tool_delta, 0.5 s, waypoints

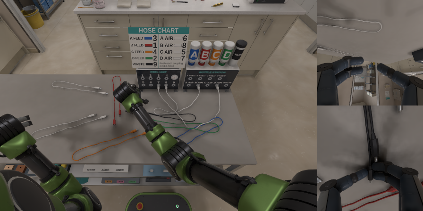R -138 715 491, -9 100 4, -34 0 -94, 9, tips 0 -13 129, 12 12 131, -12 13 131. L -582 557 305, -32 72 62, -91 -5 -41, 27, tips 0 22 129, 12 -21 131, -12 -21 131. Base. Head 0 54. Camera 1566, 0 81 58, 100 0 0

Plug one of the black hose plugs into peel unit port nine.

R501500506500500500491t500518487i500486492m500484491 L500500500500500500501t500500500i500499500m500499500 B500500500 E501500
